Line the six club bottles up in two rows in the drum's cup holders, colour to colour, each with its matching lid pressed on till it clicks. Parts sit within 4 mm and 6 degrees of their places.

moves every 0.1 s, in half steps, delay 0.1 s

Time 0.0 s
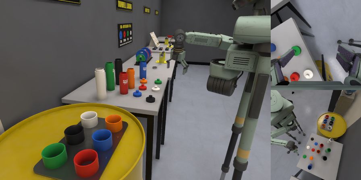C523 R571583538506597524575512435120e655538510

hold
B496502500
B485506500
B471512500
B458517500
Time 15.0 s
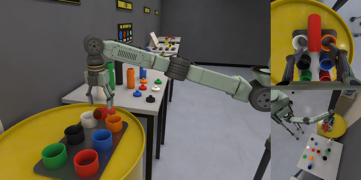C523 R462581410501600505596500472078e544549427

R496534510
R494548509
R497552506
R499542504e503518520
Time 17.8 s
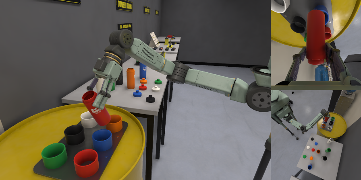C523 R463564380462577450580500440054e552562453

R495508431475516523500e504552513
R495508431476518524500
R495508434476516524500
R495508434476514524500
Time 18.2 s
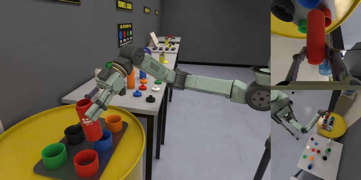C523 R462565364441557443570500429054e553572456

R495506439483510517500
R497506452492506509500
R500504472
R500502492
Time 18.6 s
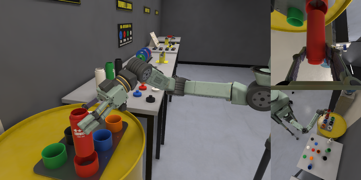C523 R461566352432544441565500424054e551580453

hold
hold
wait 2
R500522500e506508508
R501548501
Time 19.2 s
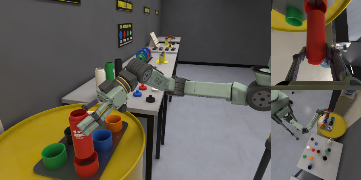C523 R461566352432544441565500424054e551580452

R500566503
R500568500
R500556497
R500534500
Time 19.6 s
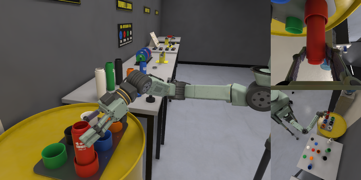C523 R461577352432544441565500424054e553588454

R501516501
hold
hold
hold
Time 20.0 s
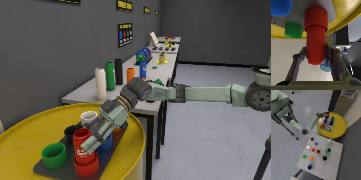C523 R461583352432544441565500424054e554591454

R500502500500500500510
hold
hold
hold
hold
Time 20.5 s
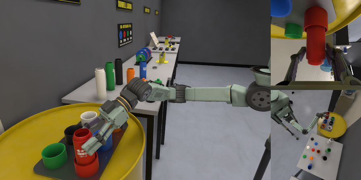C523 R461584352432544441565500424062e554591454

hold
R507496510500500500514e506494511
R524494527e517496528
R540490551504496496500
